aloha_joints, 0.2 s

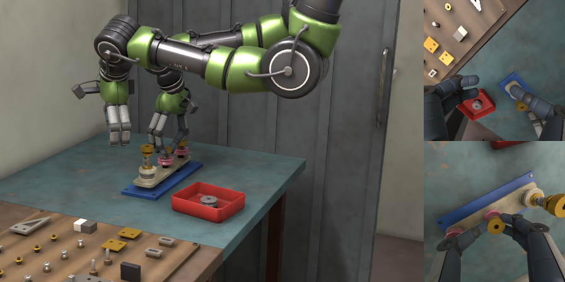R joints -24 27 53 -21 -101 -46, 565 -32 79, 7 17 -98, 34 92 18, 18, tips 0 -17 143, 12 17 145, -12 18 145. L joints 2 10 89 31 -73 128, 578 182 154, 0 0 -100, 67 -74 0, 46, tips 0 32 130, 12 -31 131, -12 -31 131. Torso joints 829. Base. Camera -100 1277 560, 37 -88 -30, -92 -39 2
[0.031, 0.180, 1.556, 0.541, -1.283, 2.235, 0.37, 0.000, 0.032, 0.130, 0.012, -0.031, 0.131, -0.012, -0.031, 0.131, -0.416, 0.477, 0.930, -0.374, -1.765, -0.800, 0.14, 0.000, -0.017, 0.143, 0.012, 0.017, 0.145, -0.012, 0.018, 0.145, 0.829, 0.000, 0.000, 0.000]

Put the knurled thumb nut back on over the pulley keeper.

[0.031, 0.181, 1.555, 0.541, -1.283, 2.235, 0.37, 0.000, 0.032, 0.129, 0.012, -0.031, 0.131, -0.012, -0.031, 0.131, -0.384, 0.518, 0.857, -0.086, -1.888, -0.170, 0.03, 0.000, 0.021, 0.119, 0.012, -0.014, 0.128, -0.012, -0.016, 0.127, 0.829, 0.000, 0.000, 0.000]
